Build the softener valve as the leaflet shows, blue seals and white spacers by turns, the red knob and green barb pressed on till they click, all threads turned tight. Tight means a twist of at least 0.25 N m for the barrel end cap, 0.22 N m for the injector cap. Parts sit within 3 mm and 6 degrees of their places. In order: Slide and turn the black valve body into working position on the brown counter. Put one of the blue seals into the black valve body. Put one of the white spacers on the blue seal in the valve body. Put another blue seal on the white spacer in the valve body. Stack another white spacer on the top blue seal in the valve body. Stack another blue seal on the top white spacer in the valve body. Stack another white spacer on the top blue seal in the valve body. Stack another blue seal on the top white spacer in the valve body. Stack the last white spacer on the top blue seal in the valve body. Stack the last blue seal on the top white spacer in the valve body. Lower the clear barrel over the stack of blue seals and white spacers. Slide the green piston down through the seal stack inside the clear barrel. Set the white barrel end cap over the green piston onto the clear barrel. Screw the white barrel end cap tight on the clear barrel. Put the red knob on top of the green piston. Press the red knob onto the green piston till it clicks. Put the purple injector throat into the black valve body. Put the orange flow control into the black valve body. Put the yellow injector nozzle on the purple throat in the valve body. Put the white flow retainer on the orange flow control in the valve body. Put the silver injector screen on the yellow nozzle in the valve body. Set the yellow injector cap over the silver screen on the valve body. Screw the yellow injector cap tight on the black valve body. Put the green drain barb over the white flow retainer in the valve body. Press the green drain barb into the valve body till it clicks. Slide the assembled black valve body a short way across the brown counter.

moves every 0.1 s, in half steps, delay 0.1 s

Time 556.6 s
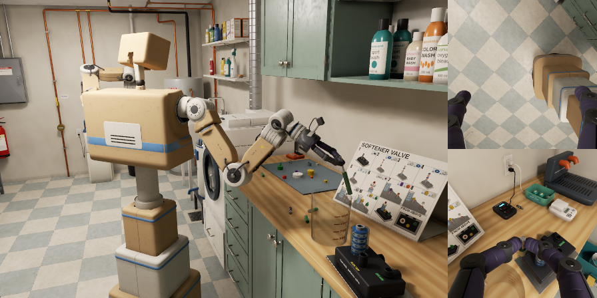C515 R589578505572550453445500416001t500491646i500509647e511600549 L371587728500600500589500454126t500575646i500426647e325511702

B493501488
hold
hold
hold
hold
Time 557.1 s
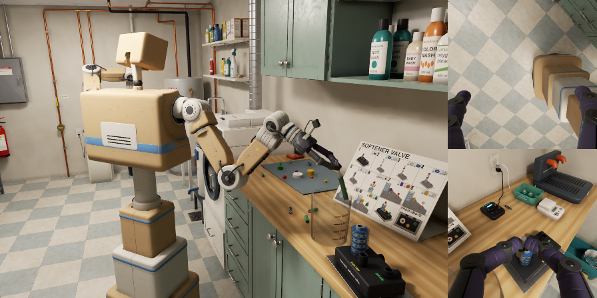C515 R584578498571550450442500418001t500491646i500509647e506600541 L373588728500600500587500451126t500575646i500426647e327511703

hold
R500500494503500503500
R506502490507502511500
R512506484513504517500
R517508477519504524500
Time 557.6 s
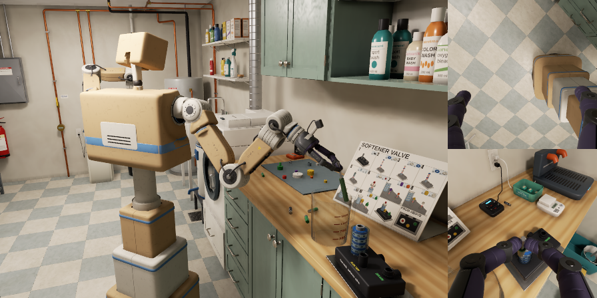C515 R585578496568555451442500419001t500491646i500509647e507599540 L373587728500600500587500451126t500575646i500426647e327511703

R518510475522506527500
R520512474522506529500
R522514472522506529500
R520516472522506527500
R518520475521506526500
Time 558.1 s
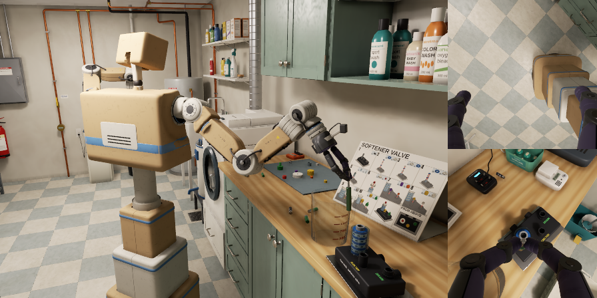C515 R591584490548579462438500422001t500491646i500509647e519584534 L373587727500600500587500451126t500575646i500426647e327511703

R518522475521504526500
R513518480518504520500
R507514488509502512500
R500506494503502505500
hold
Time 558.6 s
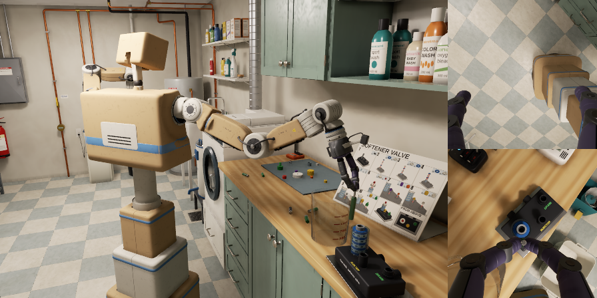C515 R595590485531591473435500424001t500491646i500509647e528569534 L373587727500600500587500451126t500575646i500426647e327511703

hold
hold
hold
hold
hold
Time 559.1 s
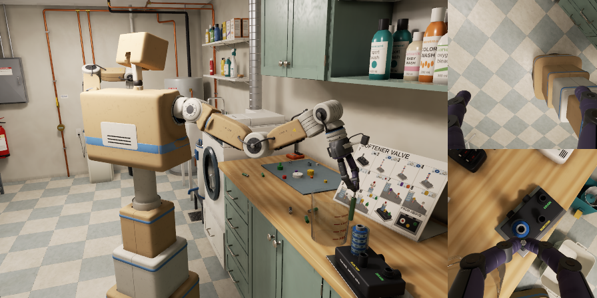C515 R595590485531591473435500424001t500491646i500509647e529568534 L373587727500600500587500451126t500575646i500426647e327511703

hold
hold
R501498496
R506498490
R508498483
